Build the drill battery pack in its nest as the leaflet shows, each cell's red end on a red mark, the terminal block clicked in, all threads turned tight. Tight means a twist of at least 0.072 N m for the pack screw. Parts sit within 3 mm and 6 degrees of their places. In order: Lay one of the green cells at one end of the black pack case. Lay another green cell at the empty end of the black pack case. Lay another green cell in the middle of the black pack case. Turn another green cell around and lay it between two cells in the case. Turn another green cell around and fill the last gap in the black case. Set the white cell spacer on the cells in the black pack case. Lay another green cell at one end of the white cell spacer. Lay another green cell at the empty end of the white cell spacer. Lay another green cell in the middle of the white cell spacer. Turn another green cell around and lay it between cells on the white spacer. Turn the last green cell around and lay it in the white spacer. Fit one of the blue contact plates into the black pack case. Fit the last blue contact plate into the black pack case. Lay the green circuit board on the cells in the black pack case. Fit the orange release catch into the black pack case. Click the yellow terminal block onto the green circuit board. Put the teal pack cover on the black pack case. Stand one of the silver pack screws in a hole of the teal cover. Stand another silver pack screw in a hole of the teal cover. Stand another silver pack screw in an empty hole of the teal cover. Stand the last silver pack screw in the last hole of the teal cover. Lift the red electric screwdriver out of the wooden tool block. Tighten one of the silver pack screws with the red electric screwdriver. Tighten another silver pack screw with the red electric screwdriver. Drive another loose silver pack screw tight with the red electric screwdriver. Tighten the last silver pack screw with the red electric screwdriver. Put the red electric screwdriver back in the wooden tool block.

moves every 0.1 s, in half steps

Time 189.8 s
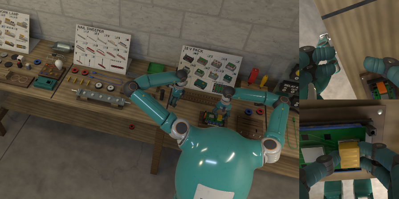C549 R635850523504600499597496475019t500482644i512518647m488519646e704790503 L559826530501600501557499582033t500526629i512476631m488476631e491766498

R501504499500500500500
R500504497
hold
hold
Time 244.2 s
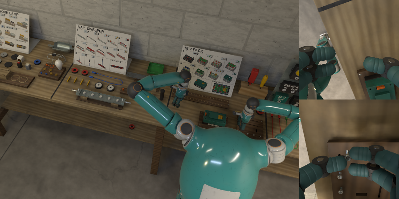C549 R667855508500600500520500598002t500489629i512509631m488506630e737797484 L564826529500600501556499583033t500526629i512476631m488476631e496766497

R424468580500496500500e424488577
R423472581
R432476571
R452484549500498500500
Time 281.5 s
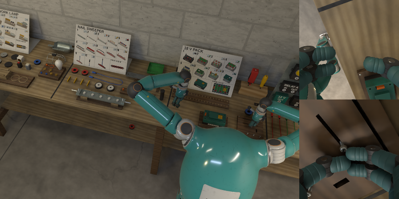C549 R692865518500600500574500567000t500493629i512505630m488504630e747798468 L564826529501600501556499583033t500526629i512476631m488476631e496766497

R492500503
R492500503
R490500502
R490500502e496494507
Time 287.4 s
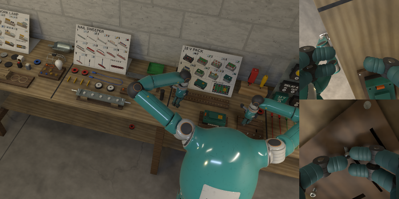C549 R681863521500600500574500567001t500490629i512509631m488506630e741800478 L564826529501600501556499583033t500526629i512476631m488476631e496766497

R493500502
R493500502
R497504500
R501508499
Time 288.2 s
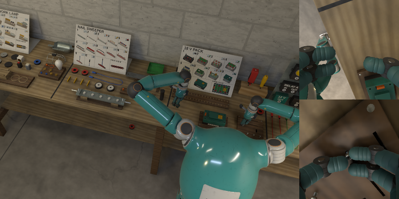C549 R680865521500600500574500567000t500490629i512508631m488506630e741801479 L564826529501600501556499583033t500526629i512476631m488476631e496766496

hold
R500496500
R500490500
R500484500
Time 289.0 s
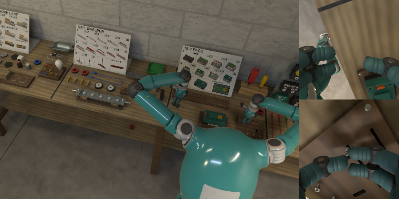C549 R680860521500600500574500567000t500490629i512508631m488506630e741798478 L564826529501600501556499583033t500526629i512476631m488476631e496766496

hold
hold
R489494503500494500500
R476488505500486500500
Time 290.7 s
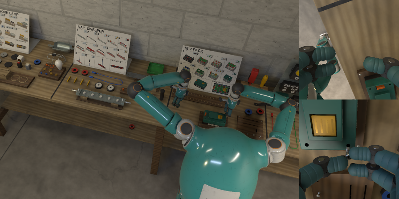C549 R647846528500600500517500599000t500490629i512508631m488506630e716794501 L564826529501600501556499583033t500526629i512476631m488476631e496766497

R499510501
R499510501
R500506500
hold
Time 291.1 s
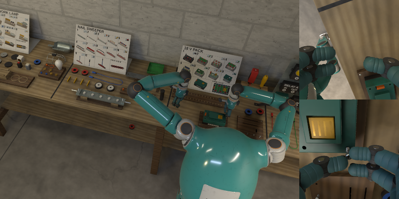C549 R647848528500600500517500599000t500490629i512508631m488506630e716795502 L564826529501600501556499583033t500526629i512476631m488476631e496766497

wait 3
R500502500
hold
R503504500
R503506500
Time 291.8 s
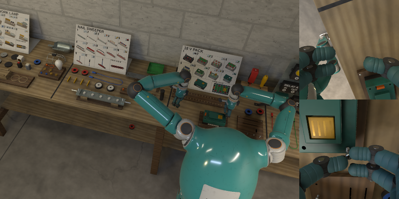C549 R647848528500600500517500599000t500490629i512508631m488506630e716795502 L564826529501600501556499583033t500526629i512476631m488476631e496766497

R503506500
R501504499
R500504500
hold
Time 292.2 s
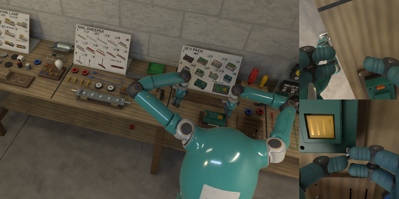C549 R647850528500600500517500599000t500490629i512508631m488506630e716796501 L564826529501600501556499583033t500526629i512476631m488476631e496766497

R499502499
R499502499
hold
R499500499
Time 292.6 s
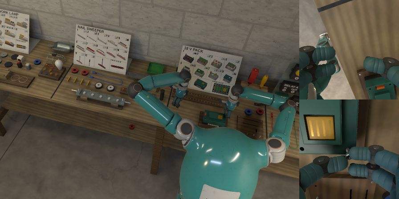C549 R647850528500600500517500599000t500490629i512508631m488506630e716796501 L564826529501600501556499583033t500526629i512476631m488476631e496766497

hold
R497500500
R497500500
hold
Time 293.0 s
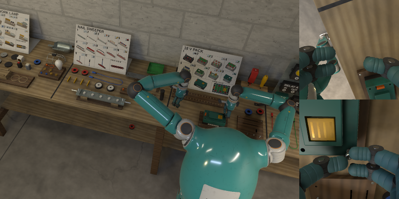C549 R646850528500600500517500599000t500490629i512508631m488506630e716796502 L564826529501600501556499583033t500526629i512476631m488476631e496766497

hold
hold
hold
hold
R500502500
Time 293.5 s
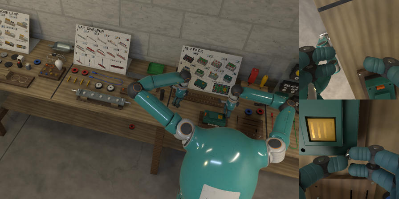C549 R646850528500600500517500599000t500490629i512508631m488506630e716796502 L564826529501600501556499583033t500526629i512476631m488476631e496766497

hold
R500504500
R500506500
hold
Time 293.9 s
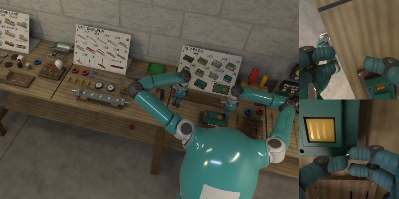C549 R646851528500600500517500599000t500490629i512508631m488506630e716796502 L564826529501600501556499583033t500526629i512476631m488476631e496766497

R500504500
hold
hold
hold
Rt500501500
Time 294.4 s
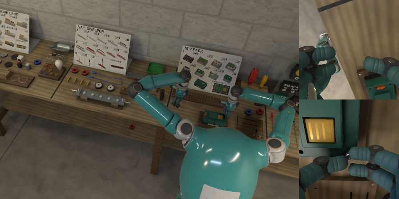C549 R646851528500600500517500599000t500490629i512508631m488506630e716797502 L564826529501600501556499583033t500526629i512476631m488476631e496766497

Rt500500501i500499500
Rt500498500i500502500m500502500
Rt500497500i500503500m500503500
Rt500495499i500505499m500505500
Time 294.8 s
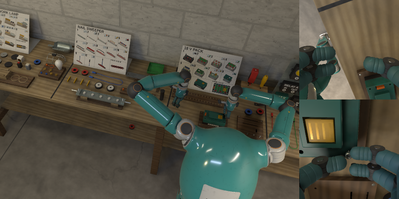C549 R646851528500600500517500599003t500488630i512510631m488507630e716797502 L564826529501600501556499583033t500526629i512476631m488476631e496766497

Ri500505500m500507500
Rt500497500
hold
hold
hold
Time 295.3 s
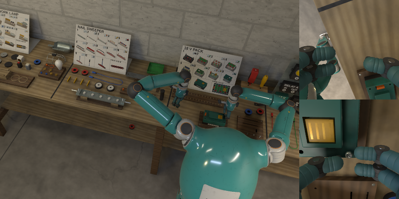C549 R646851528500600500517500599013t500484629i512514631m488514630e716797502 L564826529501600501556499583033t500526629i512476631m488476631e496766497

hold
hold
R501488499
R504476496t500499500i500502500m500502501
R518474487
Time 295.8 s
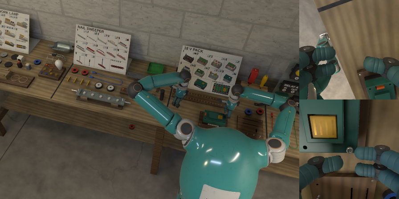C549 R647848527500600500517500599014t500484629i512515631m488515630e716795501 L564826529501600501556499583033t500526629i512476631m488476631e496766497

R534482475
R558500455m500501500
R577520440
R589534430
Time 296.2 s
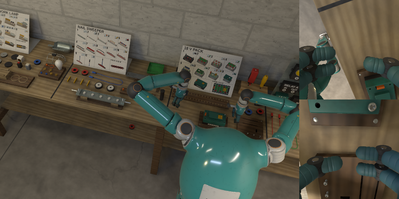C549 R661850517500600500517500599016t500483629i512516631m488516631e728795493 L564826529501600501556499583033t500526629i512476631m488476631e496766497

R593536428
R588534431e578496403
R577530440e563488408
R558524455
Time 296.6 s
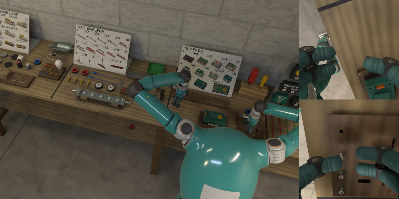C549 R679857502500600500517500599016t500483629i512516631m488516631e745795473 L564826529501600501556499583033t500526629i512476631m488476631e496766496

R534516472
R515504489
hold
hold
hold
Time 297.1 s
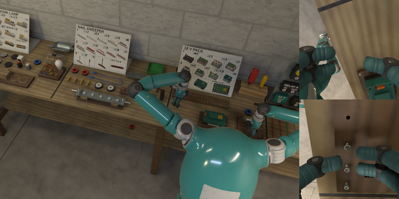C549 R682858500500600500517500599016t500483629i512516631m488516631e748794467 L564826529501600501556499583033t500526629i512476631m488476631e496766497

hold
R499514499
R500526497
R500530497
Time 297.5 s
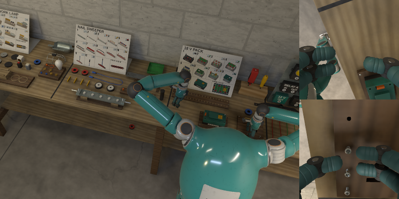C549 R682861500500600500517500599016t500483629i512516631m488516631e748796467 L564826529501600501556499583033t500526629i512476631m488476631e496766497

R500528500
R500518500
R500508500
hold
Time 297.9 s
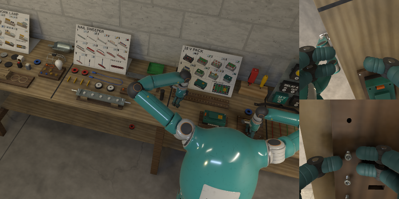C549 R682865500500600500517500599016t500483629i512516631m488516631e748798467 L564826529501600501556499583033t500526629i512476631m488476631e496766497

hold
R500500500t500504500i500495500m500496500
Rt500505500m500495500
Ri500495500m500495500
Rt500504500i500495500m500495500
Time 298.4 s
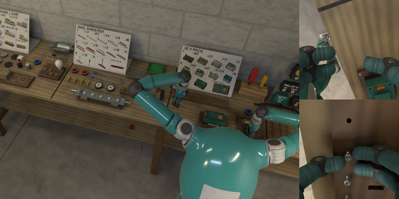C549 R682865500500600500517500599007t500487629i512512631m488512631e748798467 L564826529501600501556499583033t500526629i512476631m488476631e496766497

Rt500503500i500495500m500495500
Rt500503500i500495500m500495500
Rt500498500i500500499m500495500
Rt500500499i500498498m500500499
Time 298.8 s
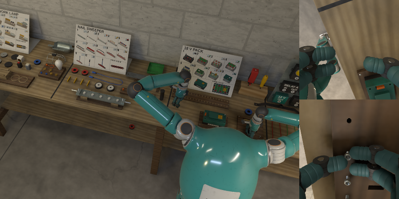C549 R682865500500600500517500599002t500489630i512509632m488507631e748798467 L564826529501600501556499583033t500526629i512476631m488476631e496766497

hold
Rt500502499i500498499m500501499
Ri500498500
hold
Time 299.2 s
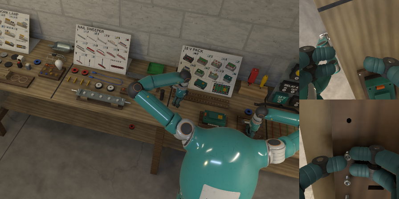C549 R682865500500600500517500599002t500489629i512509631m488507630e748798467 L564826529501600501556499583033t500526629i512476631m488476631e496766497

hold
R500496500
R500490500
R500482500
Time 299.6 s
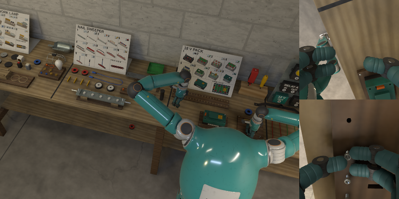C549 R682864500500600500517500599002t500489629i512509631m488507630e748798467 L564826529501600501556499583033t500526629i512476631m488476631e496766497

R500478500
R500474500
R499468501
R489456506
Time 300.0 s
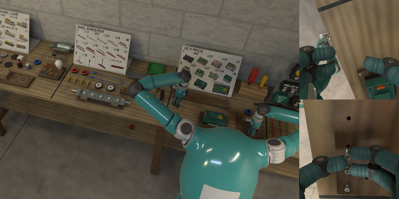C549 R682859500500600500517500599002t500489629i512509631m488507630e748795467 L564826529501600501556499583033t500526629i512476631m488476631e496766497

R478450512500498500500
R457458523500496500500
R439472534500494500500e455496573
R418482544500490500500e436500590
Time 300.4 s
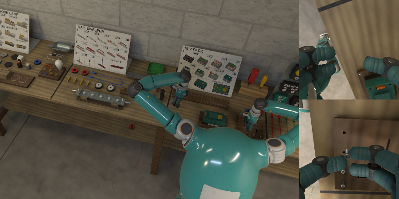C549 R673849505500600500514500599002t500489629i512509631m488507630e742792477 L564826529500600501556499583033t500526629i512476631m488476631e496766497

R402486554500488500500
R393486560500488500500
R391488560500488500500
R391488560501488501500
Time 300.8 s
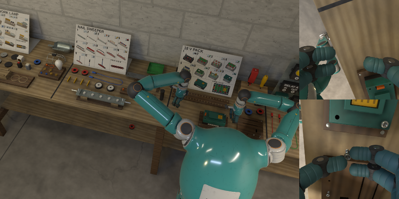C549 R651846517501600500505500600002t500489629i512509631m488507630e722793498 L564826529500600501556499583033t500526629i512476631m488476631e496766497

R391488560501488501500
R392488558501488501500
R393490557501488501500
R411498549501488501500
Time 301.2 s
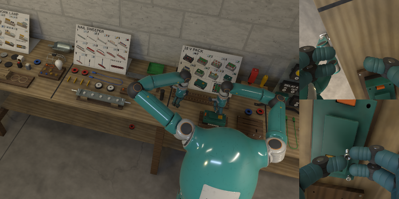C549 R627844530500600500496500600002t500489629i512509631m488507630e698793509 L564826529500600501556499583033t500526629i512476631m488476631e496766497

R432506538501492501500
R459516524501496501500
R482522511
R496518502
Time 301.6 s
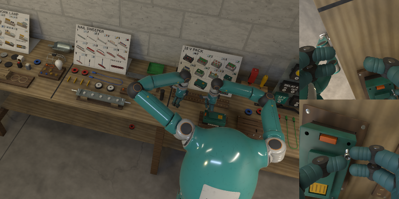C549 R617846536500600500492500600002t500489629i512509631m488507630e687794512 L564826529501600501556499583033t500526629i512476631m488476631e496766497

R500506500
R500500500
hold
hold
R499504501
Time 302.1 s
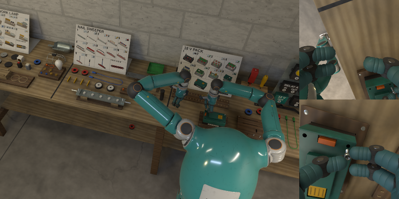C549 R617847536500600500492500600002t500489629i512509631m488507630e687795512 L564826529501600501556499583033t500526629i512476631m488476631e496766497

R496508502
R496508502
hold
hold
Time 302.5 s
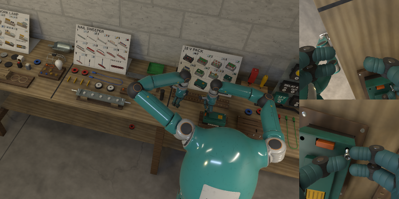C549 R616849536500600500492500600002t500489629i512509631m488507630e686795512 L564826529501600501556499583033t500526629i512476631m488476631e496766497

hold
R500502500
hold
R500504500
R500506500
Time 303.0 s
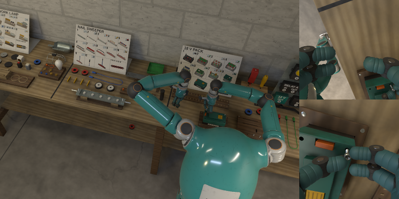C549 R616849536500600500492500600002t500489629i512509631m488507630e686796512 L564826529501600501556499583033t500526629i512476631m488476631e496766497

R501506499
R503506500t500501500i500497498
R503506500
R500506500
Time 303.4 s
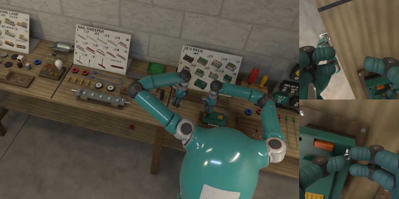C549 R616851536500600500492500600002t500489630i512508631m488507630e687796512 L564826529501600501556499583033t500526629i512476631m488476631e496766497

hold
hold
hold
R500502500
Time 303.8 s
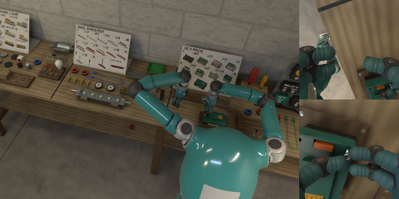C549 R616851536500600500492500600002t500489630i512508631m488507630e687797512 L564826529501600501556499583033t500526629i512476631m488476631e496766497

R500504500
R500506500
R500504500
hold
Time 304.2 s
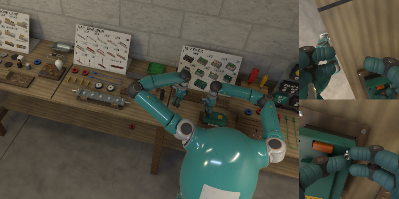C549 R616852536500600500492500600002t500489630i512508631m488507630e687797512 L564826529501600501556499583033t500526629i512476631m488476631e496766497

hold
R500502500
R500504500i500499499
Rt500501500i500499500
Rt500499500i500501500m500501500
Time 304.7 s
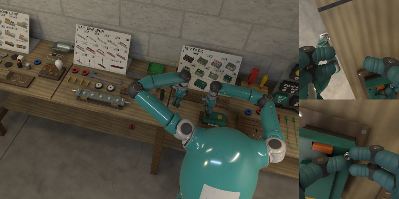C549 R616852536500600500492500600002t500489630i512509631m488507630e687797512 L564826529501600501556499583033t500526629i512476631m488476631e496766497

Rt500497500i500502500m500503500
R500500500500498500500t500496500i500504500m500504500
Rt500495500i500504499m500505500
Rt500495500
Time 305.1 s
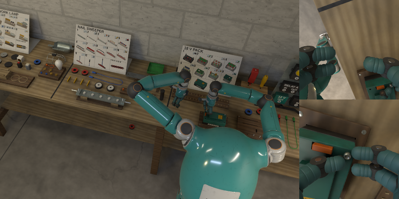C549 R616852536500600500492500600008t500486629i512512631m488511630e686797512 L564826529501600501556499583033t500526629i512476631m488476631e496766497

Ri500502500
Rt500497500
Rt500497501
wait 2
R501490499
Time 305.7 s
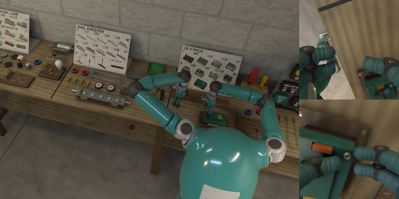C549 R616852536500600500492500600014t500482629i512513631m488513630e686797512 L564826529501600501556499583033t500526629i512476631m488476631e496766497

R504476498t500499501
R510462495500502500500t500502500i500501500m500501500
R519458491500506500500t500501500i500503500m500503501
R535468483500510500500t500501500
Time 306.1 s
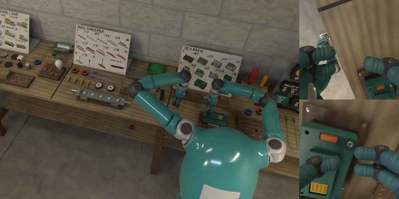C549 R618845535500600500494500600014t500482630i512514631m488514630e689793511 L564826529501600501556499583033t500526629i512476631m488476631e496766497

R550484475500514500500i500502500
R571504465500518500500m500501500
R586514457500522500500e589502471
R597522451500526500500
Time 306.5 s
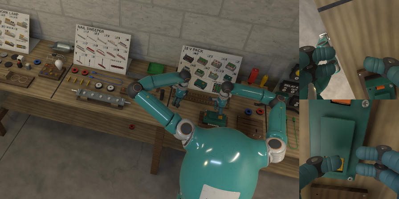C549 R633845528500600501507499600016t500482630i512516631m488516631e704793507 L564826529501600501556499583033t500526629i512476631m488476631e496766497

R601522449499528499500
R605524445499528499500
R605524445499528499500
R604524446499528501500
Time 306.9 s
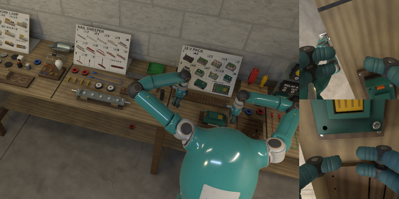C549 R655850516500600501527499596016t500482630i512516631m488516631e726795494 L564826529501600501556499583033t500526629i512476631m488476631e496766497

R605524447499528501500
R605524447499528499500e583488397
R603522448499528499500e573480391
R594520451499526499500e562480391
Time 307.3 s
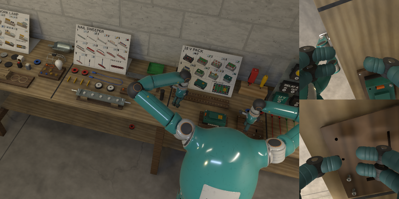C549 R678855504500600501547500588016t500482630i512516631m488516631e745793472 L564826529501600501556499583033t500526629i512476631m488476631e496766496

R580520457499522499500e546482403
R557512471500514500500
R535508483499508499500
R517502494499504499500
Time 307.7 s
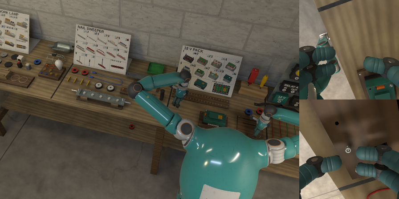C549 R691858497500600500557500582016t500482630i512516631m488516631e752790456 L564826529501600501556499583033t500526629i512476631m488476631e496766497

hold
R500500500
hold
R500502500
R497512500
